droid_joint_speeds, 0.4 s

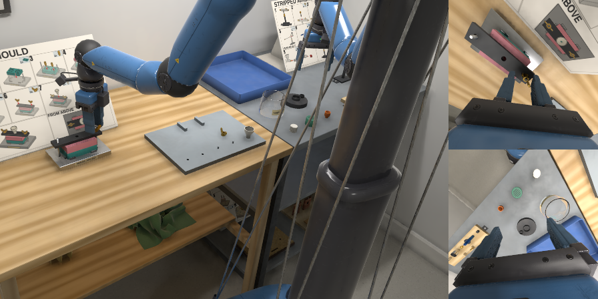R joints 15 12 99 0 -111 2, 486 -324 198, 0 0 -100, 30 96 0, 94. L joints 26 20 68 0 -88 -161, 509 423 88, 0 0 -100, 70 -71 0, 36. Torso joints 845. Base. Camera -693 681 844, 71 -42 -56, -45 -89 10

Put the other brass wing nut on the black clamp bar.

[0.00, 0.00, -0.01, 0.00, 0.00, 0.00, 0.00, -0.17, -0.18, 0.48, 0.00, -0.30, 0.67, 0.71, 0.000, 0.000, 0.000, 0.000]
